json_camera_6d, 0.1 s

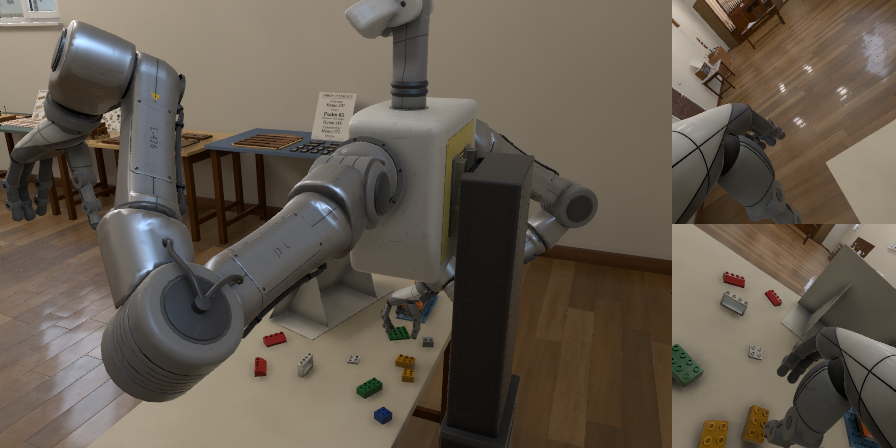R 176 288 1529, 2 94 34, -80 -19 57, 55, tips 13 15 134, 25 87 136, 7 87 135, -11 43 71. L -371 -14 781, 2 94 35, 92 13 -38, 104, tips 9 10 133, 25 -112 135, 6 -113 135, -11 -113 131. Base. Camera 917, -2 -94 -34
{"right": {"position": [0.176, 0.288, 1.529], "rotation": [-0.598, 0.286, -0.748, -0.801, -0.192, 0.567], "gripper": 0.055, "thumb": [0.013, 0.015, 0.134], "index": [0.025, 0.087, 0.136], "middle": [0.007, 0.087, 0.135], "ring": [-0.011, 0.043, 0.071]}, "left": {"position": [-0.371, -0.014, 0.781], "rotation": [0.401, -0.324, 0.857, 0.916, 0.126, -0.381], "gripper": 0.104, "thumb": [0.009, 0.010, 0.133], "index": [0.025, -0.112, 0.135], "middle": [0.006, -0.113, 0.135], "ring": [-0.011, -0.113, 0.131]}, "base": [0.000, 0.000, 0.000]}

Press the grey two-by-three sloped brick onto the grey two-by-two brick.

{"right": {"position": [0.181, 0.288, 1.536], "rotation": [-0.570, 0.294, -0.767, -0.821, -0.182, 0.541], "gripper": 0.055, "thumb": [0.013, 0.015, 0.134], "index": [0.026, 0.086, 0.136], "middle": [0.007, 0.087, 0.135], "ring": [-0.011, 0.043, 0.071]}, "left": {"position": [-0.374, -0.013, 0.780], "rotation": [0.401, -0.326, 0.856, 0.916, 0.126, -0.381], "gripper": 0.104, "thumb": [0.009, 0.010, 0.133], "index": [0.025, -0.112, 0.135], "middle": [0.006, -0.113, 0.135], "ring": [-0.011, -0.113, 0.131]}, "base": [0.000, 0.000, 0.000]}
